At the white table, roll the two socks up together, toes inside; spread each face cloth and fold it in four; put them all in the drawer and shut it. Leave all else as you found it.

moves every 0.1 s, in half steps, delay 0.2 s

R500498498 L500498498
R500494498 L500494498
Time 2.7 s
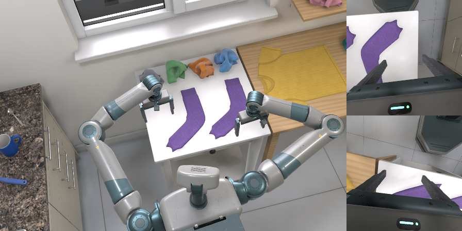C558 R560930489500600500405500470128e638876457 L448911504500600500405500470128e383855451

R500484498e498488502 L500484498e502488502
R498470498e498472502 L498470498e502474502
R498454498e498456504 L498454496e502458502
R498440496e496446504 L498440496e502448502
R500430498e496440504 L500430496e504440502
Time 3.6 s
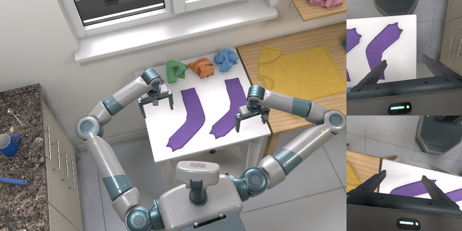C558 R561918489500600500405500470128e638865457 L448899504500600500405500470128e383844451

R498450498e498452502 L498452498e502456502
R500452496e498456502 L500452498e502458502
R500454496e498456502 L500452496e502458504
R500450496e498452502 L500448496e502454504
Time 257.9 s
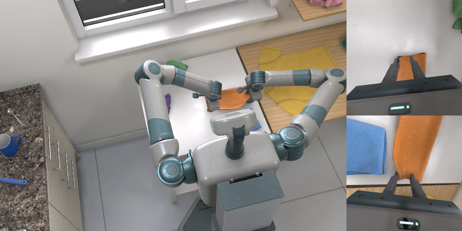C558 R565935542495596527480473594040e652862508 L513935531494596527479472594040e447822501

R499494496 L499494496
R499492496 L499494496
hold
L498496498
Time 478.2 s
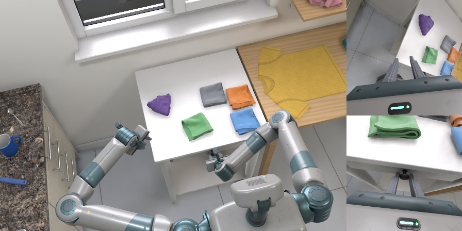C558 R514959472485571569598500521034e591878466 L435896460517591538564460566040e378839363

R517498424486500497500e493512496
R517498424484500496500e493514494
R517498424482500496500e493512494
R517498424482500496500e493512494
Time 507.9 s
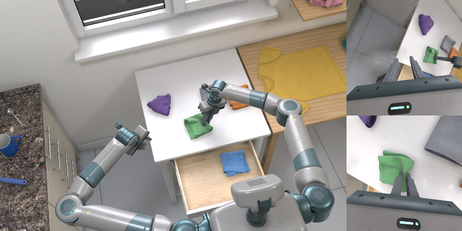C558 R505936505475596488587528541014e595862470 L435896460517591539564460566040e378839363

hold
R502496498
R500490498
R499474496
R495460495502500500504
R490440491
R487426487500500500504
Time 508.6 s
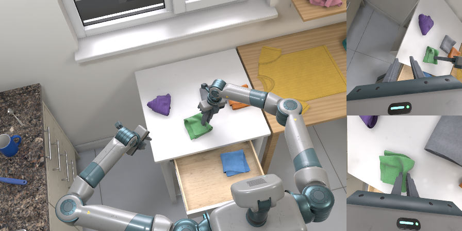C558 R505934504475596488587528541013e595861470 L435896460517591539564460566040e378839363

R486416482500502500500
R485416476
R484418472500504500500
R484422463498506500500
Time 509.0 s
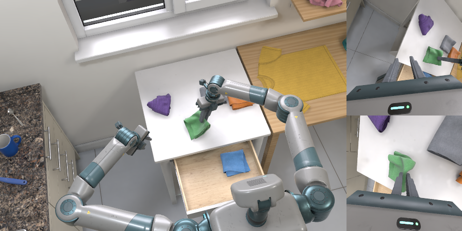C558 R502923503475596489587528541013e595855471 L435896460517591539564460566040e378839362

R482430453498506500500
R483442441498508500500e502462500
R483454429500508502500
R485466421500508502500
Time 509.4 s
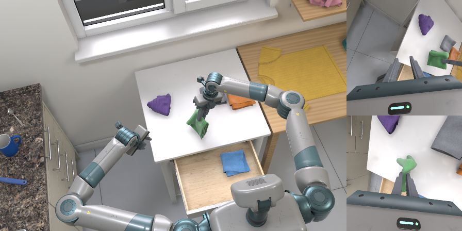C558 R499910497475596489588527538013e595848471 L435896460517591539564460566040e378839362

R486474415500508502500
R488482415498508502500
R489486413498508502500
R491490414498508502500
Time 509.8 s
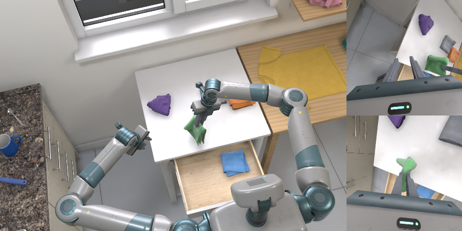C558 R496905484474596491590528534013e597843471 L435896460517591539564460566040e378839362

R489492411498506502500
R489498411497506503500
R489502411497506503500
R489508411499506504500
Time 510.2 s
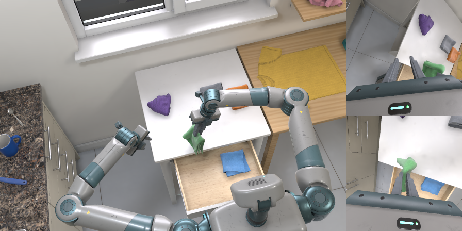C558 R494904471473596491591529530013e598842471 L435896460517591539564460566040e378839363

R489510413500506502500
R489514413500506502500
R491516414498508502500
R491520414497508503500
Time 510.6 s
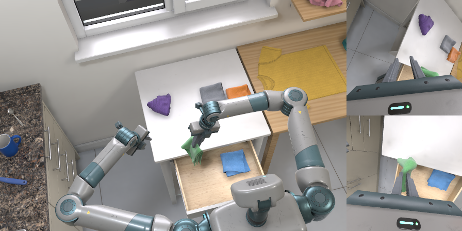C558 R492905457471595492591530527013e596842471 L435896460517591539564460566040e378839363

R493520414
R495522415499506504500
R497526415
R498530418497504503500e474516498
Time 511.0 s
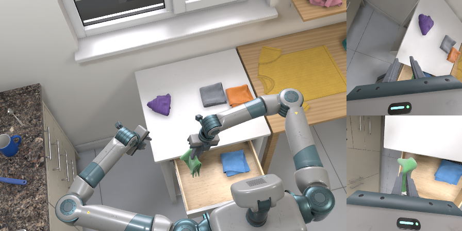C558 R490909443469595492592532523013e593844471 L435896460517591539564460566040e378839363

R500536420e472520498 Le500500502
R501538424e468524495
R503534433500502502500e474530496
R505532444
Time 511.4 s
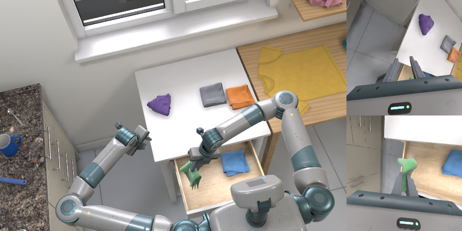C558 R489914430468594492592533521013e588847471 L435896460517591538564460566040e378839363

R505522460
R504514472
R502508484
hold
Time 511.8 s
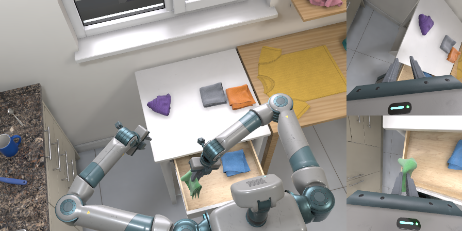C558 R489919421467594493592534520013e584851470 L435896460517591539564460566040e378838363

hold
R502498498
hold
hold
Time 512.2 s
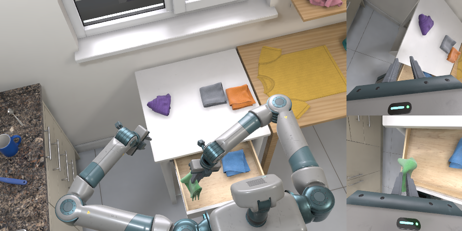C558 R489920420467594492592534520013e583852470 L435896460517591539564460566040e378838363

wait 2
R502500498
R503506497500500502500
R504514493
R502522490499502504500
R503532488499502506500
R503540486499500506500
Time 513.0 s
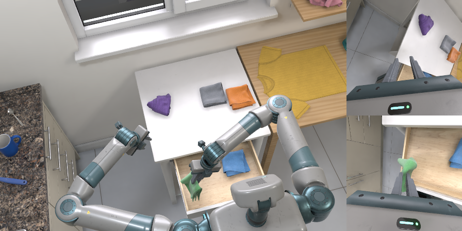C558 R489921419466594492592534520013e583853470 L435896460517591539564460566040e378838363

R505546487498500508500
R509548490498500508500
R512548491498500508500e526546496
R517546496500500508500e532544495
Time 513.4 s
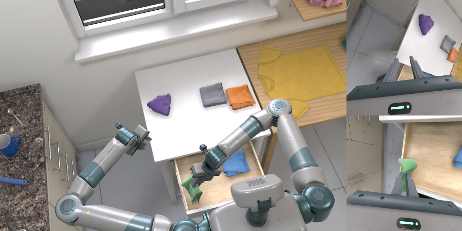C558 R489928418463593492591538520013e585859469 L435896460517591539564460566040e378838363

R525542499500500508500e542536497
R532536503498500508500
R540534505498500508500
R542532505
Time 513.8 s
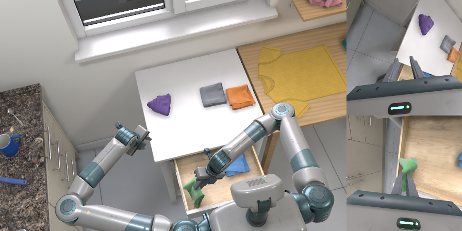C558 R492936417459591491589541520013e590867468 L435896460517591539564460566040e378838363

R541532507499500506500
R540532505499500506500
R538534506498500508500
R538534506498502508500
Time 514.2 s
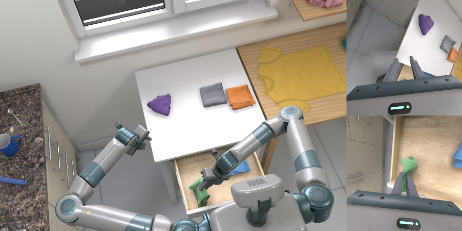C558 R498941418456589490587545519013e599872468 L435896460517591539564460566040e378838363

R538534506498500508500e562524487
R538534506498500508500
R538536506498500508500
R536536506498500508500
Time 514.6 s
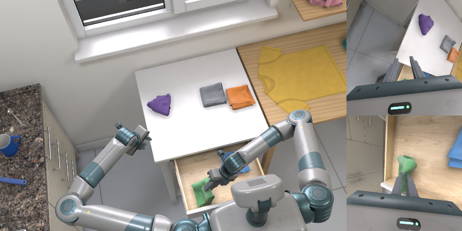C558 R504947420453587490585548519013e610878466 L435896460517591539564460566040e378838363

R534538506498500508500
R530540505498500510500
R524538503e545524482
R518532502498500508500e535518483
